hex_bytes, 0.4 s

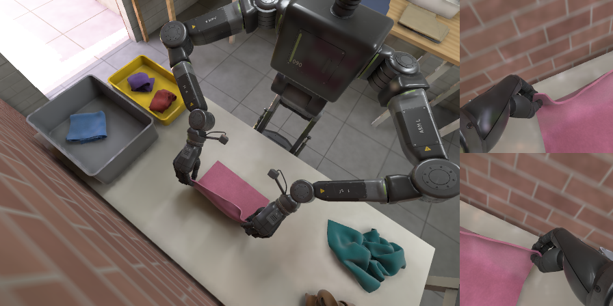R -81 776 249, 8 92 -39, -57 -28 -77, 0, tips 17 46 122, 23 57 125, 4 53 125, -13 50 121, -28 52 109. L 112 777 104, -44 90 -1, 57 29 77, 0, tips 20 -49 121, 20 -60 127, 5 -48 122, -13 -48 122, -27 -50 109. Base. Camera 892, 6 90 42, 100 -7 0

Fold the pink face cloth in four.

7FD80D8197EE8137F0FFF8008008008008008008008008008008008008008008007F07F7812800800800FFF800800800800800800800800800800800800800800800800800800
